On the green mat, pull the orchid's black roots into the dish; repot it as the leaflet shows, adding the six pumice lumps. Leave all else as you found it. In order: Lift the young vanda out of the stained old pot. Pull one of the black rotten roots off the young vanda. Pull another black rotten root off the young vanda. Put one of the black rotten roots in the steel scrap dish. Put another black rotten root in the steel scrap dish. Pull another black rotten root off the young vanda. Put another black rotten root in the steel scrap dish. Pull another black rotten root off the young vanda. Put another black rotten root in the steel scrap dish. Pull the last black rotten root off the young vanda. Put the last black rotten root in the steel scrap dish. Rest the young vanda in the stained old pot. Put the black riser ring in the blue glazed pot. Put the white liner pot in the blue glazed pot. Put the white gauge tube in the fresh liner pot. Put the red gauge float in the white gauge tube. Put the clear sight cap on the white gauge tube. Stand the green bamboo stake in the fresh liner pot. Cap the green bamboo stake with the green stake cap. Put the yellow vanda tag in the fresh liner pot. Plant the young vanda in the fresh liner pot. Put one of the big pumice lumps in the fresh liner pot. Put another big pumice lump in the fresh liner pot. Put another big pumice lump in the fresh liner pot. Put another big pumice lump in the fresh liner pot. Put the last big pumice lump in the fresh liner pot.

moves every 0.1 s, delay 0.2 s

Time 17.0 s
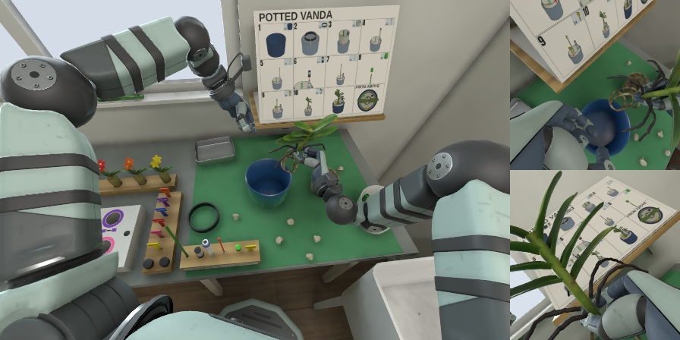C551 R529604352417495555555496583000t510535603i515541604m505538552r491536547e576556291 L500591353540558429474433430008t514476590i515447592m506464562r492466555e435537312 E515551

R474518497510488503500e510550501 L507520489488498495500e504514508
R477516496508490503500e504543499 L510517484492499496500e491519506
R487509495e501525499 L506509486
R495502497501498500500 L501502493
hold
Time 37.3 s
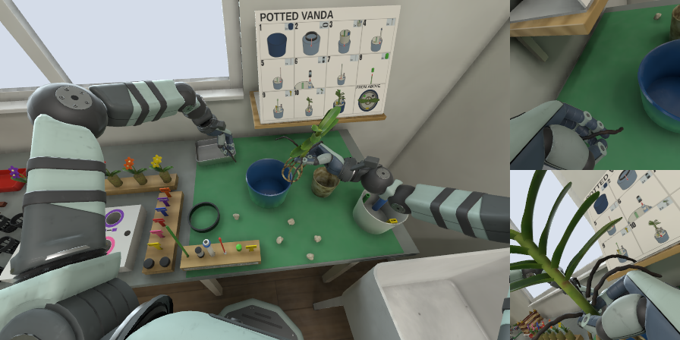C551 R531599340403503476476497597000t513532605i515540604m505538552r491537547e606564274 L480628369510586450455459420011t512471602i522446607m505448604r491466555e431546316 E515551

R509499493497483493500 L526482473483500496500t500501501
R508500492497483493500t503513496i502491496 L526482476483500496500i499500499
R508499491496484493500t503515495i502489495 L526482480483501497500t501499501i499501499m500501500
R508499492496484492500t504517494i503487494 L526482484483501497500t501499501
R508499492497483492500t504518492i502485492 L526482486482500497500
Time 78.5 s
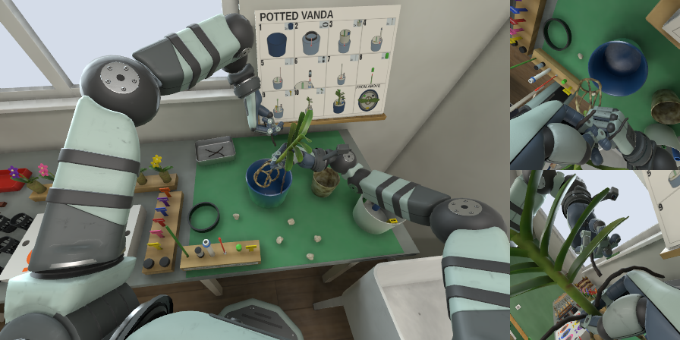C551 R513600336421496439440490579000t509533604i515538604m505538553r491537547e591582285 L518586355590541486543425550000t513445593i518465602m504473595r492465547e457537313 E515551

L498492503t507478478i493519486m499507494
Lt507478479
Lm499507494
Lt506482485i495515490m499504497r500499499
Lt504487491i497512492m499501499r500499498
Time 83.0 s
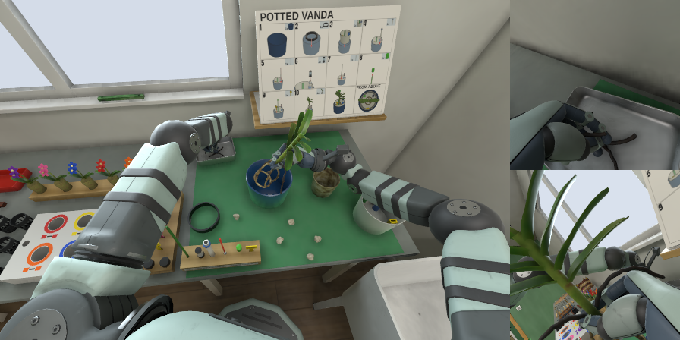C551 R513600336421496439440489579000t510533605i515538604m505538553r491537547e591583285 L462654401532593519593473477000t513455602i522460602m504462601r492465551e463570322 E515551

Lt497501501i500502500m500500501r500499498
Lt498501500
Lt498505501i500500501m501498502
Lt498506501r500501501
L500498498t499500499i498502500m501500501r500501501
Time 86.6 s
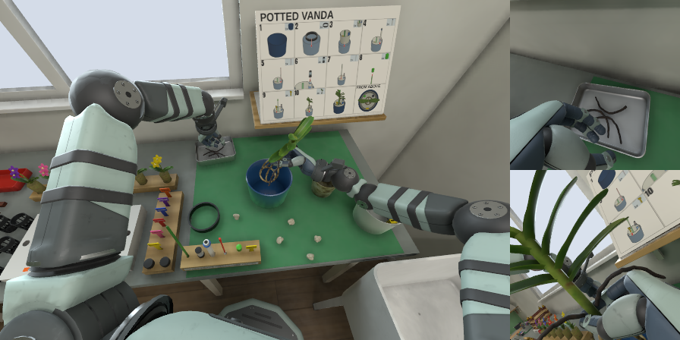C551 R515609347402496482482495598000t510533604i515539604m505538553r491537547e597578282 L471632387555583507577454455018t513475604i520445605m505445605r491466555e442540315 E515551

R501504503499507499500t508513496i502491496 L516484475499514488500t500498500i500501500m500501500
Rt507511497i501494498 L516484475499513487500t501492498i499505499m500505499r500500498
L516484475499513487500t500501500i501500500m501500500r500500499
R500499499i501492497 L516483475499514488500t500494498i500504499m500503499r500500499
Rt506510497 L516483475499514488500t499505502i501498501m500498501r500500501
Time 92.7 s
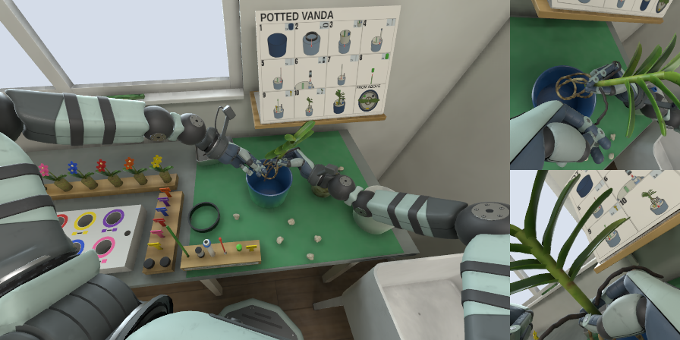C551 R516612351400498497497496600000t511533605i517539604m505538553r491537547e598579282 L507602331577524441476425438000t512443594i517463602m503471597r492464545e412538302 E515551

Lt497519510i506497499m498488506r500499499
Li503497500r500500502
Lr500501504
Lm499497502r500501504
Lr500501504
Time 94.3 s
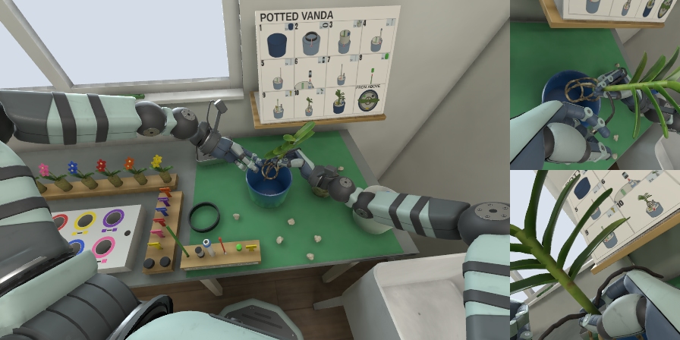C551 R517612351400499501501497600000t511533605i517539604m505538553r491537547e598578281 L501601338578525442477426437012t509473607i524449603m503448604r492466555e410539301 E515551

L513511506503499501500t502501499i498499501
L511506499i498499502
Li498500501m501500500
L500499498t501501499i498500501
Rt506511496i499492496
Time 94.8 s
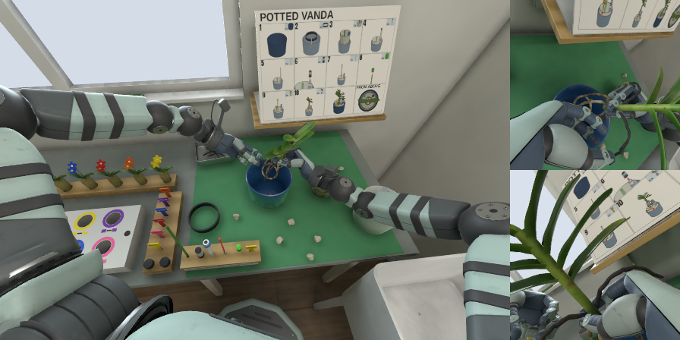C551 R517612351400499501501497600000t511533605i517539604m505538553r491537547e598578281 L503605343578528444479428434016t511475606i522446604m504446604r492466555e414540305 E515551

L502500498t501500499
L509504493499500500500t501500499i499500501m501500501
Ri501492497 L516508488
L519508486499501501500
Rt506511497 L517505487
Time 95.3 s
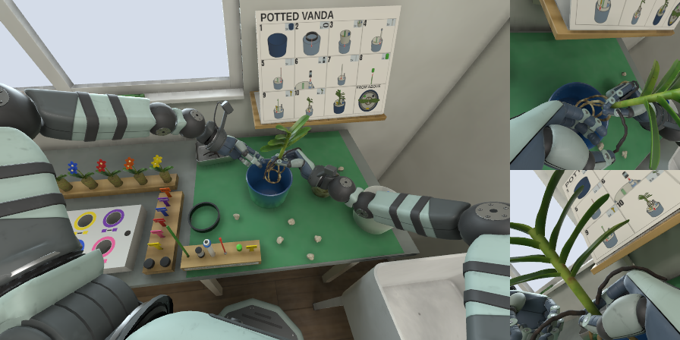C551 R517612351400499501501497600000t511533604i514540604m505538553r491537547e598578281 L507607341578527444479428434016t512475605i520446605m505446605r492466555e416541306 E515551

R500499499t506510497 L510502491500500500500
Ri502490496 L503500496
Rt506511497
hold
Lt500498500i500503500m500502500
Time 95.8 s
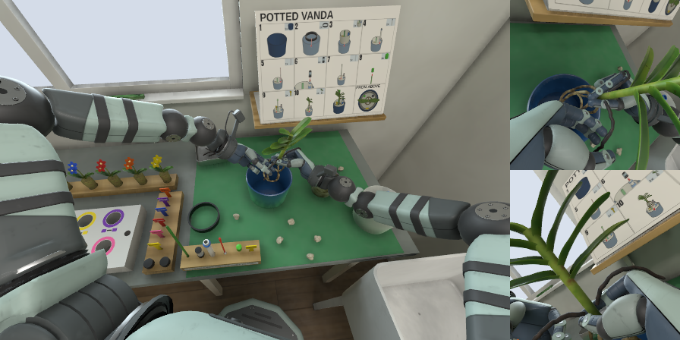C551 R517612351400499501501497600000t511533605i515541605m505538553r491537547e598578281 L511609338578528444479427435016t512475605i520447606m506446605r492466555e419540307 E515551

Lt500495500i500506500m500505500
Lm500505500
Lt500495500i500506500m500505500
Lt500495500i500506500m500506500
Lt500495500i500506500m500506500
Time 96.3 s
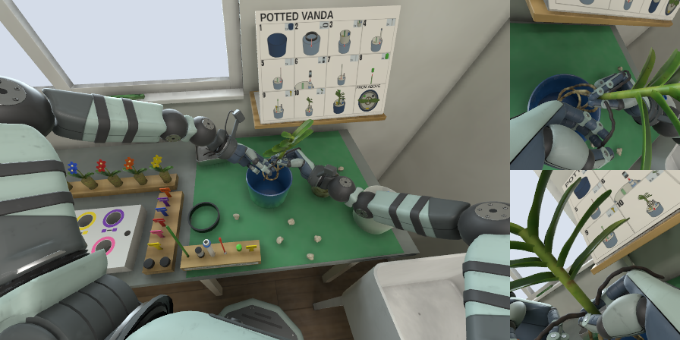C551 R517612351400499501501497600000t511533605i516541605m505538553r491537547e598578281 L511609338578528444479427435006t512470605i520452606m506451605r492466555e419540307 E515551

Lt500495500m500506500
Rt505512496i501489495 Lt501494498i499504498m499503498
Rt505514495i501486494 Lt504474486i496514493m498511492r500500499
Rt505516494i502485493 Lt508458468i493522486m498519485r500500497
Rt506516494 Lt510455459i493526482m497522482
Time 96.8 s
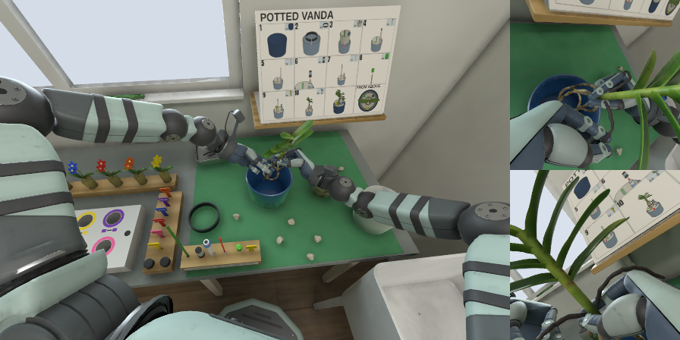C551 R517612351400499501501497600000t511533605i514540605m505538553r491537547e598578281 L511609338578528444479427435000t512465604i519458605m506458604r492466555e419540307 E515551

Rt506512496i502490496r500500499 L500499498t510458461i496526482m497520485
Rt506513496i502489495 L499497495m498520485r500500498
Rt506515495i501486494 L497494492i493523484r500500498
Rt505516494i501485492 L497493490r500500498
R502500500500501500500t505520492i502484492r500500501 L497493488r500500498
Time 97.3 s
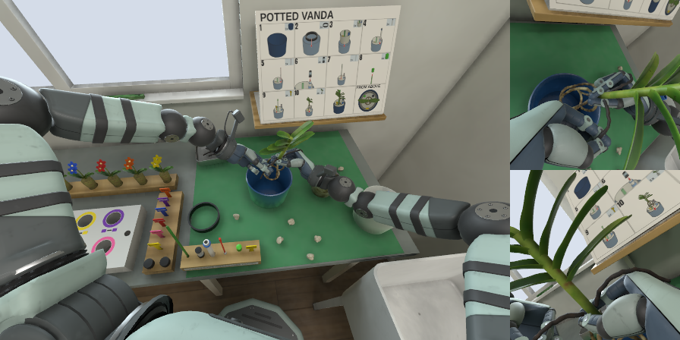C551 R516612351400499501501497600000t512532605i515539604m505538553r492536546e598578281 L511608336578528444479427435000t512461602i519461604m505460602r492466551e418540306 E515551

Rt505523490i503484491 L496493488t510459461i492524484m498520485r500500498
Rt504526489i503483491 L496492488r500499498
L496492487r500499498
Rt501527488i503484491 L496492488
Rt499526489 L497494491r500499499
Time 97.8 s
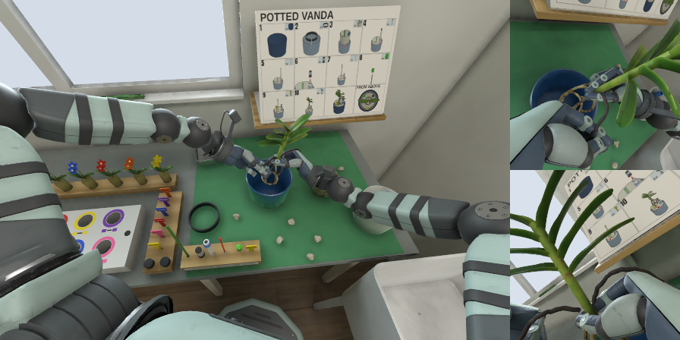C551 R515611351400498501501497600000t516530606i515538604m505538553r492537547e598577281 L509605332578528444479427435000t512461602i519462604m505460602r492466548e415538303 E515551

Rt498526489
Lr500499499
Lt509460465i493521486m498520487
L499496495t507465471i494518489m498516489r500499498
L498495493t505470478i496514492m498513492
L497493491t503476485i497511495m498509496r500499498
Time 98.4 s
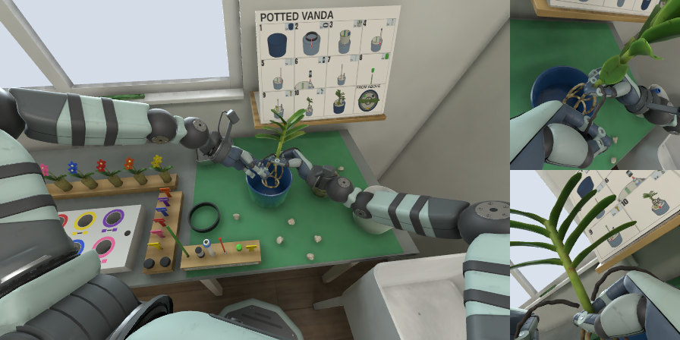C551 R515611350400498500500497600000t518530606i515537603m505538553r491537547e598577281 L508604331578527443478427435000t512461602i519462604m505460602r492464547e414537302 E515551

L497493490t502483490i498509497m498506498r500499498
L497493490t500491495i500508498m497502501
L497494491t499500498i500506498m498499501
Lt498513505i495507498m501493504r500500501
Lt501495497i491518494m500503498r500501503
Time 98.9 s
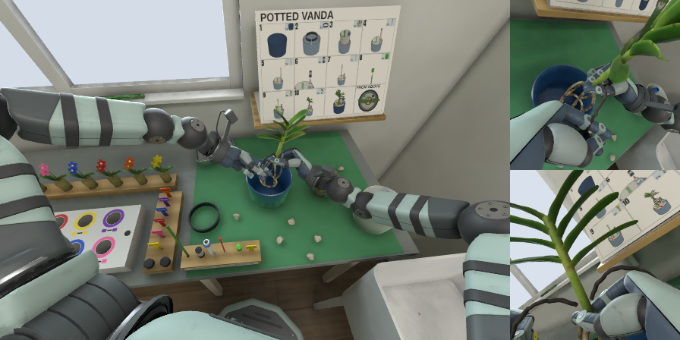C551 R514610350400497500500497600000t522530605i515535603m505538553r491537547e598577282 L508602329578527443478427435000t514451597i526451607m503463602r492463544e412537301 E515551

Lt502482489i490525490m500510493r500500503
Lt501487493i491522492m501507495r499499500
L498494490t503481485i489528486m500510492r500499500
L497492487t502488491i492523489m499506496r500499498
Lt500496497i493519492m499502499r500499498
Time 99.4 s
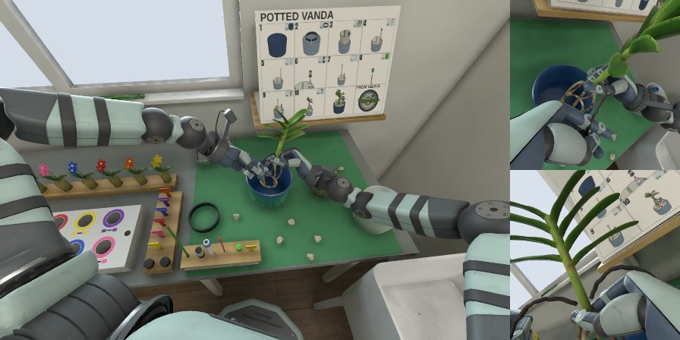C551 R514610350400498500500497600000t523530605i515535602m505538553r491537547e598577281 L507602329578527443478427436000t514448595i523453607m504465600r491463546e412537300 E515551

Rt491526489 Lt499505503i497513495m499496503
Rt493519492i503483491 Lt498511507i501504498m500491506
Rt494512496i503487493 Lt496518510i502499500m500487507
Rt493506498i502491496 Lt496518509r500500501
Ri502491496 Lr500501503
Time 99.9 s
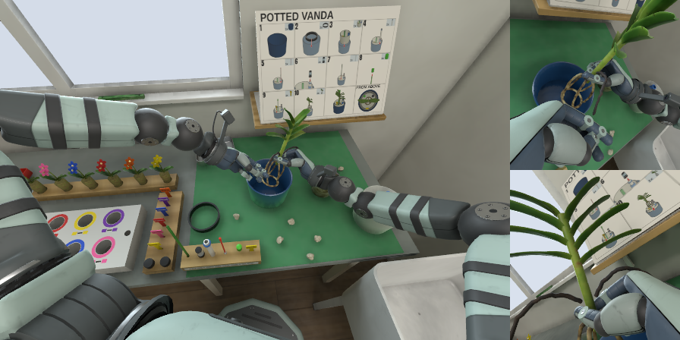C551 R517612352400499501501497600000t522536604i515539604m505538553r491537547e598578281 L507600326578528443478427435000t514448595i521462604m504466599r491463545e410536299 E515551

Lr500502504
Rt494508498 Lr500502504
Ri500490496 Lr500501503
Li501499500
Rt496510497i500489495
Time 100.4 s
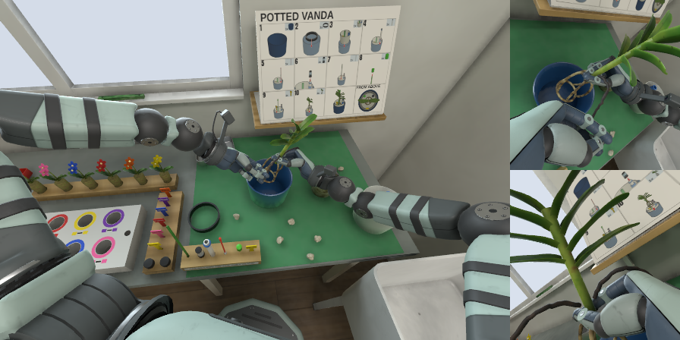C551 R517612352400499501501497600000t522532605i518539604m505538553r491537547e598578281 L507600326578528444479427435000t513455599i522460604m504461602r491465549e410536298 E515551

R502498499501500500500i502490496 Lr500500501
R508491501506500499500 Lt496513504i501495501m499492503r500500502
R516483504511501498500 L498499499t496518504i501490501m500487503r500501504
R522476507514501497500 L489495506t496521504i502486501m499485503r500501504
R521475507515501496500 L480491514m499488502r500501504
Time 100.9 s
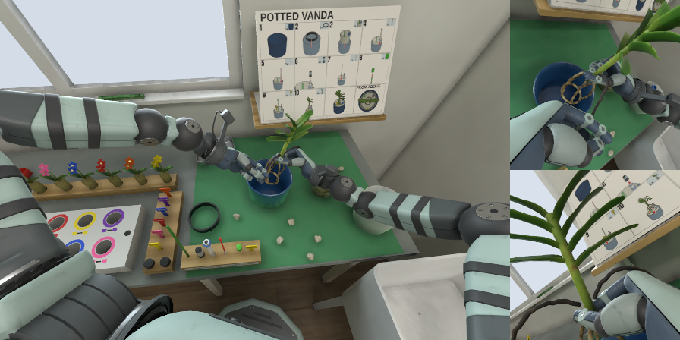C551 R519610352400500502502491600000t521533605i515540605m505538553r491537547e599577280 L507600326578528444479427435000t513458601i522458604m503459603r491465551e410536298 E515551

R502483505514501497500t497511497i501488495 L473489523i500494500m501494500r500500502
R479492502511500498500t498513496i502485493 L470488530501500500500t501502500i499498500m501498500
R461498501507500499500t499514495i502483491 L471487535i498500500
R454499501504500499500t500517494i502481490 L474488534501500500500t502499500i498500500m501501500
R458499500t500519492i504481489 L486493523i498500500
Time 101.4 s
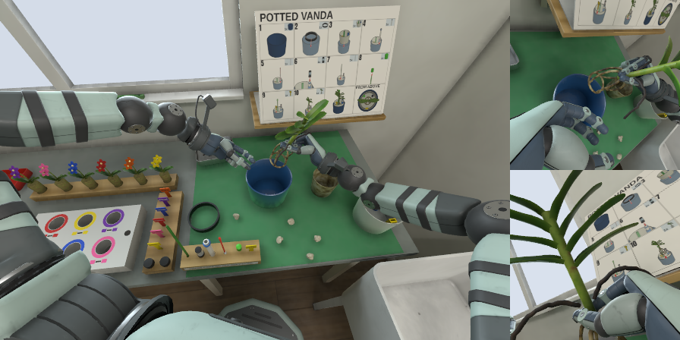C551 R519601356400505504502467595000t521532605i516540605m505538553r491537547e595576283 L494595338578528444479428434019t510477604i523446605m504445605r491466556e406537296 E515551

R468499499501500500500t499521492i504480489 L499497510
R483499498i504481489 L504498502
R496499498t497513495i503487493 Li499501500
Rt494508498i501493497 Lt501499500
Ri502492496
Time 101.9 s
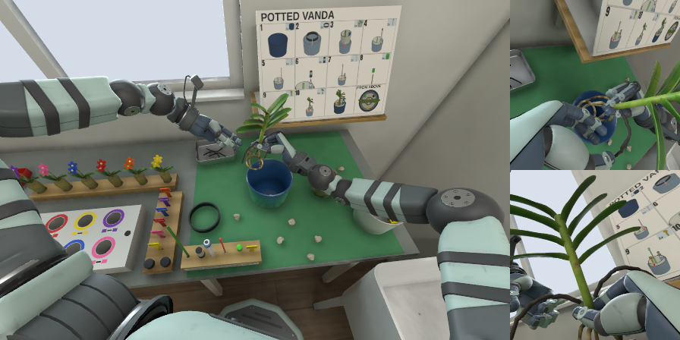C551 R502601356400505504502465594000t523534605i515538604m505538553r491537547e588577288 L489593347578528444479428434018t511476604i521445605m505446605r491466556e408537297 E515551

L500500499500500499500
Rt496509497 L501499499495500497500
L502499499490500496500
L504500497489501496500
L508500494491501496500
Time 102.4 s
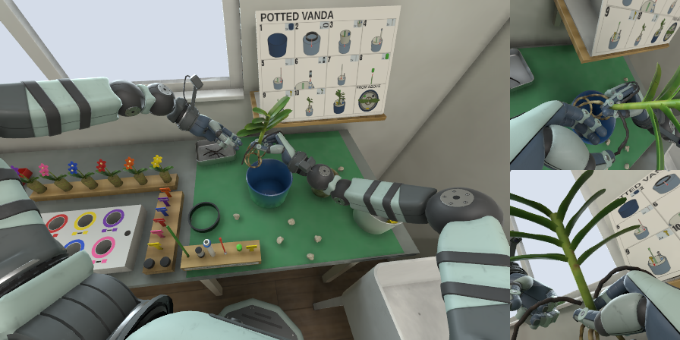C551 R502602356400505504502465594000t521534605i515539604m505538553r491537547e588577288 L489593347579523443477425438016t512475604i520446605m505446605r491466556e407539299 E515551

L512500490494501497500
L514501488
L510500491500500500500
hold
L501500498
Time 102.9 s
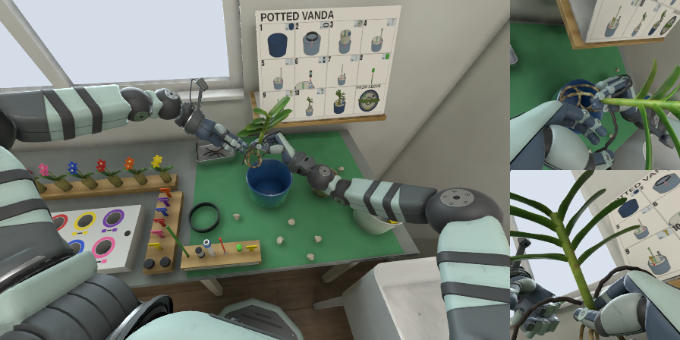C551 R502602356400505504502465594000t521534605i515539604m505538553r491537547e588577288 L494593344579512439472420447016t512475604i520446605m505446605r491466556e408542301 E515551

hold
hold
Lt501497501i500504501m501504501
hold
Lt501496500i500505500m500504500
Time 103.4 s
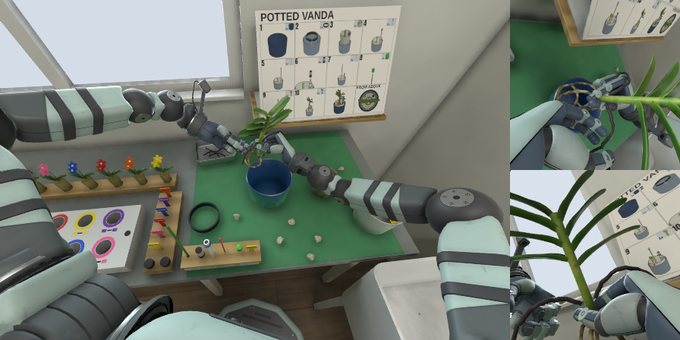C551 R502602356400505504502465594000t521534605i515539604m505538553r491537547e588577288 L495593343579512440472420447016t512475604i520446605m505446605r491466556e408542301 E515551

Lt500494500i500506500m500506500
Li500507500m500506500
Lt500495500i500506500m500503500
Lt500495500i499505499m500500499
Lt500495498i499505498m499505498
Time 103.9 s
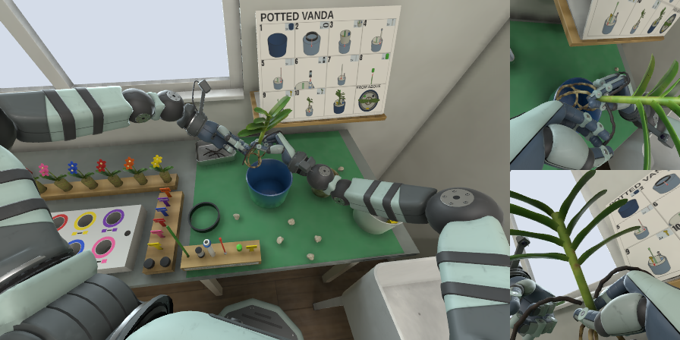C551 R502602356400505503501465594000t521534605i515539604m505538553r491537547e587577288 L495593343579512440472420447003t513468605i521454606m506452606r491466556e408542301 E515551

Lt501494497i499505498m499506497r500500499
Lt501494497m500507497r500500498
Rt497510497i502489496 Lt501498499i499502499m500505498r500500497
Rt498511496i503487494 Lt500499500m500504499
Rt498514495i503484492 L501498498r500500498
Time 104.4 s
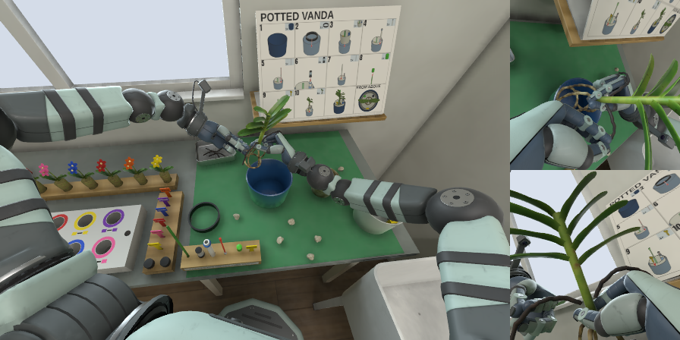C551 R502601356400505504501465594000t521533605i515539604m505538553r491537547e587577288 L495593344579512440472420447000t512464603i520458605m506454605r491466554e408542301 E515551

Rt496509497i502490496 L499495495t501499500r500499498
L498492492
L497492491t501498499
L497491491
L497491491
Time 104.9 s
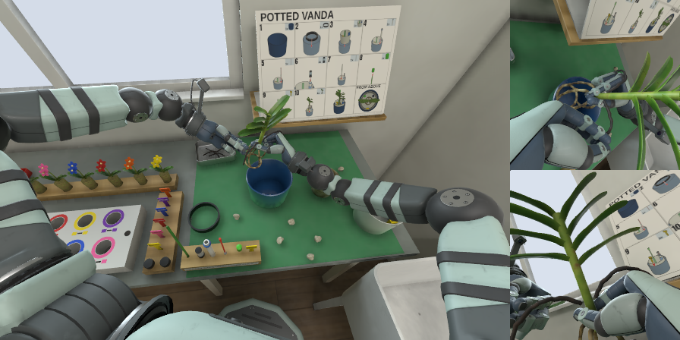C551 R502602356400505504502465594000t521533605i514540605m505538553r491537547e587577288 L494591342579512440472420447000t512465604i520458605m505456605r491465551e406541298 E515551

L497491491
L497492491i500502500
L498492492
L499494494
hold
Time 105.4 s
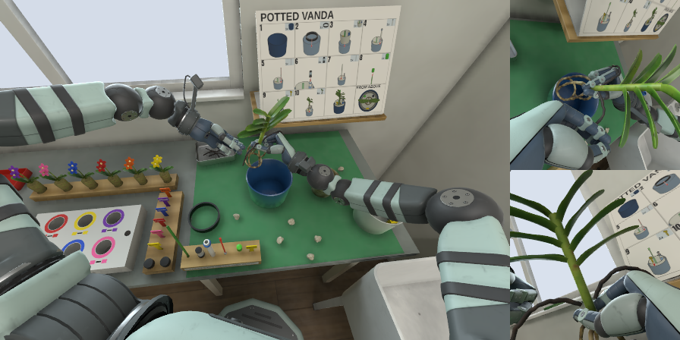C551 R502602356400505504501465594000t521533605i514540605m505538553r491537547e588577288 L492587338579512440472420447000t512465603i520458605m505456605r491465551e403540294 E515551

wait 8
L501499498
hold
hold
R501498498502502502500
R501498499504503503500 L499499500t501501500i500498500m500498500r500501501
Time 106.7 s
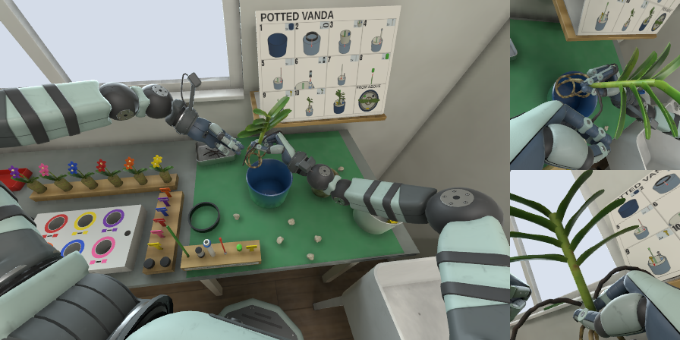C551 R502602356400505504502465594000t521533605i514540605m505538553r491537547e588577288 L492586337579512440472420447000t512465603i520459605m505456605r491465551e403539294 E515551

R501498499504502503500 L488497509t500506501i501491501m500494500r500501503
R501497499504502503500 L478497518501500501500t500509501i501487501m500491500r500501504
L482505523507499503500i501489500m500492501
L494513523512499505500i500492499r500500502
R501499498500500501500 L508515513511499505500
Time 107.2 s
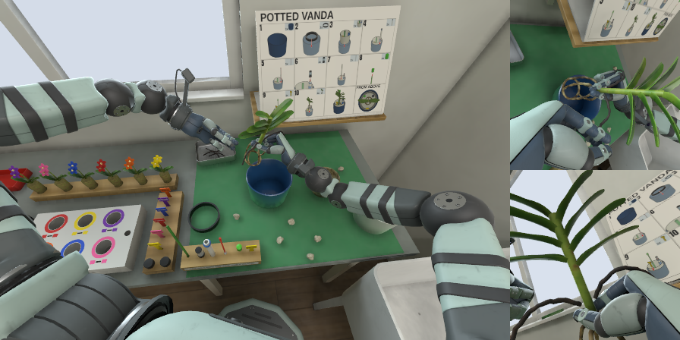C551 R502601356400500508507460591000t521533605i514540605m505538553r491537547e587581288 L486586343579514440473421445008t512471604i520452607m505450605r492466554e403539295 E515551

L516514501508499504500m500499500
L512508496
hold
L500499498501500500500
hold
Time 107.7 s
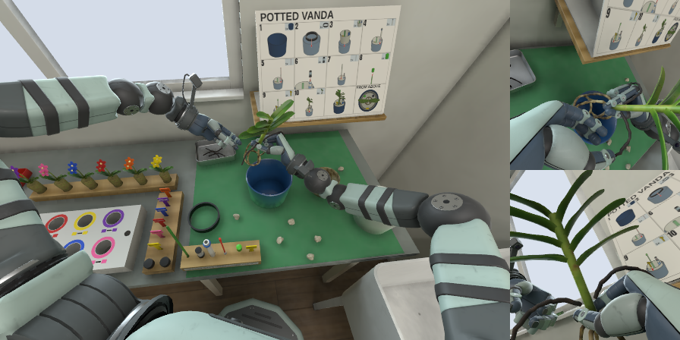C551 R502601356400499508508460591000t521533605i514540605m505538553r491537547e586581288 L489593347578528444479428434016t512474605i520446606m505446605r492466555e407537297 E515551

hold
hold
hold
hold
R502499498
hold
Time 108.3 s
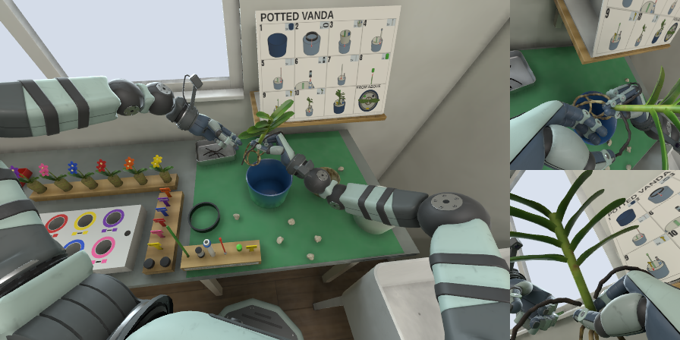C551 R502601356400499508507460591000t521533605i514540605m505538553r491537547e586581288 L489593347578528444479428434016t512474605i520446606m505446605r492466555e407537297 E515551

R501499498
hold
hold
L508501493499501500500
L516502488
L518503487
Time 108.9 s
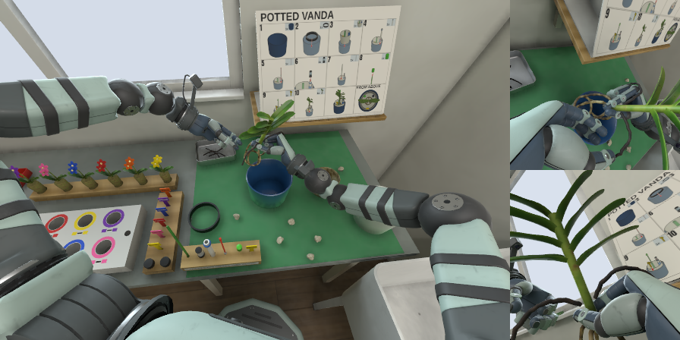C551 R502601356400499508507460591000t521533605i514540605m505538553r491537547e587581288 L490593347578528444478428434016t512474605i520446606m505446605r492466555e408537297 E515551

L515504488
L509502492
L503500496
hold
hold
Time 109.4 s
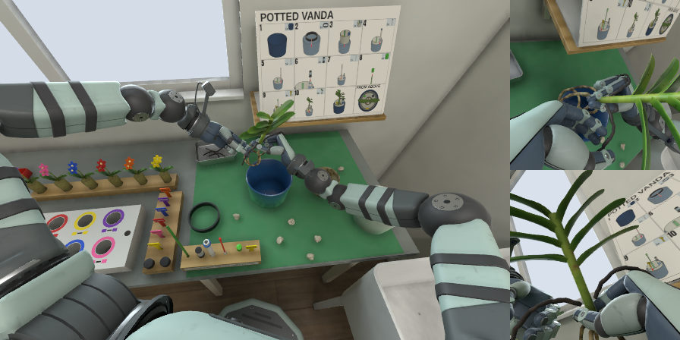C551 R502601356400499508507460591000t521533605i514540605m505538553r491537547e587581288 L496594342578528443478428435016t512474605i520446606m505446605r492466555e409537298 E515551

Lt500498500i500503500m500502500
Lt500495500i500506500m500505500
Lt500495500i500507500m500505500
Lt500495500i500507500m500506500
Lt500495500i499507500m500506500
Lt500495500i499502499m500506500
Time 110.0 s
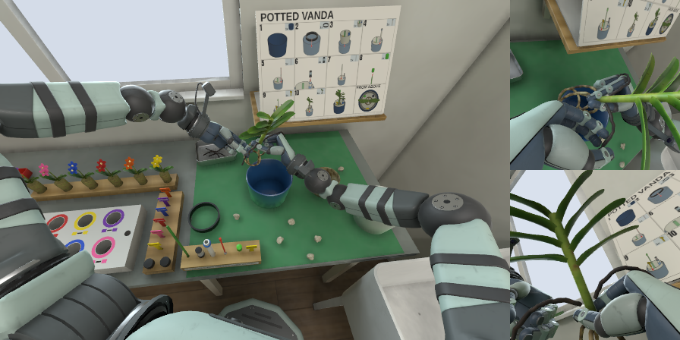C551 R502601356400499508507460591000t521533605i514540605m505538553r491537547e587581288 L496594342578528443478428435007t512470605i521451606m505451606r492466555e409537298 E515551

Lt500495500m500505500
Lt501490496i498509497m499506497
Lt501487494i498510497m499507495r500500498
Lt501493497i499508498m500505497
hold
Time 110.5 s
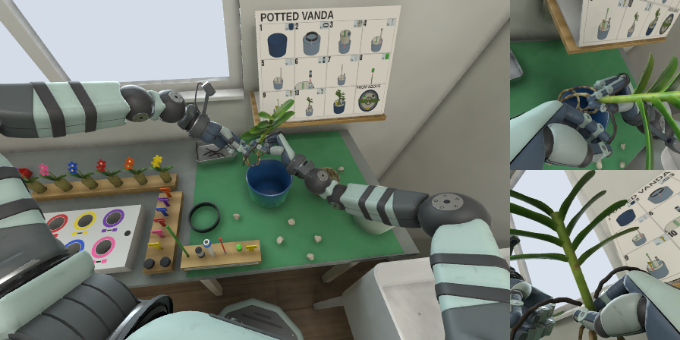C551 R502601356400499508507460591000t521533605i514540605m505538553r491537547e587581288 L496594342578528443478428435000t513464604i519457605m505456606r492466555e409537298 E515551

L500499498m500503499r500500499
L499496495i499504499
L498494491i499503499
L498492490t501493498i499504499
L498492490t501492497i498505498m500504498e495501495
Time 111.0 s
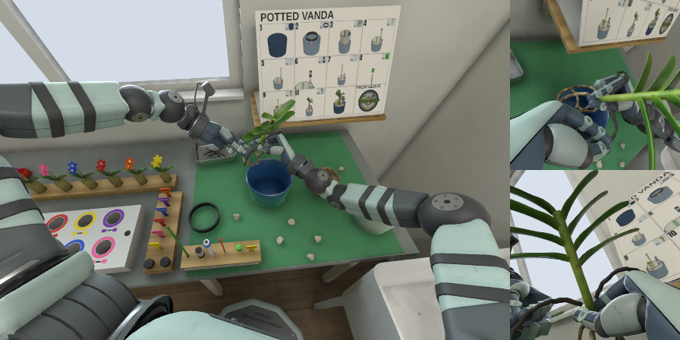C551 R502601356400499508507460591000t520533605i514540605m505538553r491537547e587581288 L495594341578528443478428435000t513464604i520459605m505458605r492466553e408536296 E515551

L497493490t501491497r500500499e494501495
L497493490t501497499i499501499m500501499r500500498e495499495
L497492490e496498494
L498493490r500499498e497499495
L499495494e499500498
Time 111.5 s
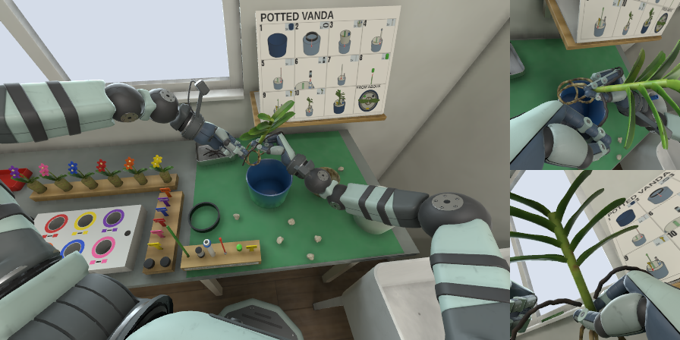C551 R502601356400499508507460591000t520533605i514540605m505538553r491537547e587582288 L494590337578528444478428434000t512464604i520458605m506457605r492466552e404536292 E515551

L500498497e501500501
Le502501503
hold
hold
hold
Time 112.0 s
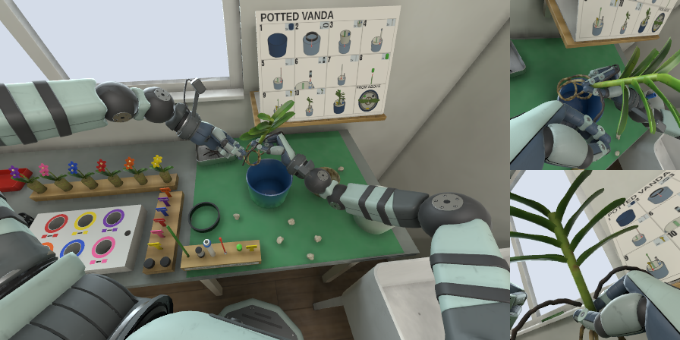C551 R502601356400499508508460591000t520533605i514540605m505538553r491537547e587582288 L493589335578528443478428435000t512464604i520458605m505457605r492465550e403536291 E515551

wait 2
R501499499499501499500 Lt500499500i500501500m500501500r500500501
R500499499498501499500 L499498500t500504500i500496500m500496500r500501502
L490495506t500509500i500491500m500491500r500501504
R501499499 L481494514t500510500i501489500m500490500r500501504
L481500525i500491500
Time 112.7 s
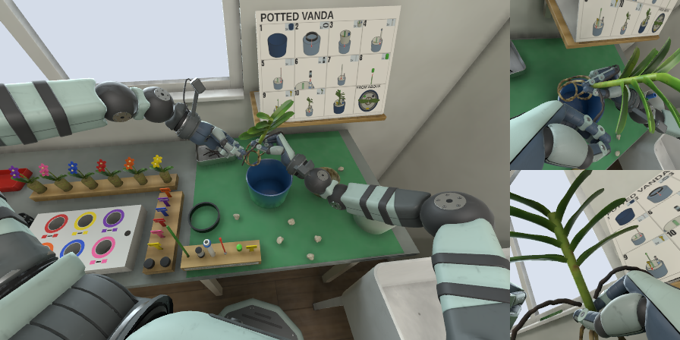C551 R502601356400500509508461592000t520533605i514540605m505538553r491537547e587580288 L491588336578528443478428435000t512467604i520455605m505454605r492466552e402536291 E515551

L488507531
L501511522
L512512507501499501500
L511507499
hold
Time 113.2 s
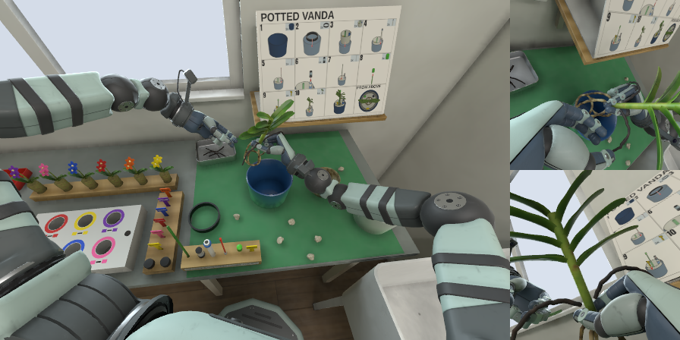C551 R502601356400500509508462592000t520533605i514540605m505538553r491537547e587580287 L488592347578528444479428434016t512475604i520446605m506447605r492466555e407537296 E515551

hold
hold
hold
hold
L508501493500501499500
